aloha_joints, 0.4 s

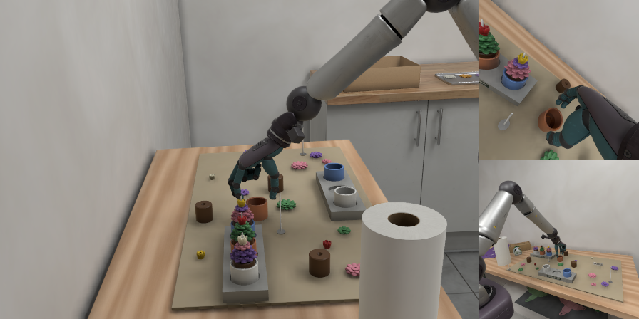R joints -11 45 -11 87 32 13 -28, 680 54 65, 0 0 -100, 100 7 0, 58, tips 15 10 124, 23 83 125, 6 83 126, -10 41 66, -21 39 60. Torso joints 719. Base. Camera 623 1150 575, 8 -93 -36, -100 -6 -5
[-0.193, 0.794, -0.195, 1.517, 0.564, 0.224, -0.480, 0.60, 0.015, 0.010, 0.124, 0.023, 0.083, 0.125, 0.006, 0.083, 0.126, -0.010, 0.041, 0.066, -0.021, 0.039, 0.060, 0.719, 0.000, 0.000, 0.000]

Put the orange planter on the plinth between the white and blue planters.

[-0.166, 0.828, -0.156, 1.519, 0.569, 0.180, -0.499, 0.44, 0.015, 0.018, 0.124, 0.023, 0.074, 0.125, 0.006, 0.074, 0.126, -0.010, 0.041, 0.066, -0.021, 0.039, 0.059, 0.719, 0.000, 0.000, 0.000]
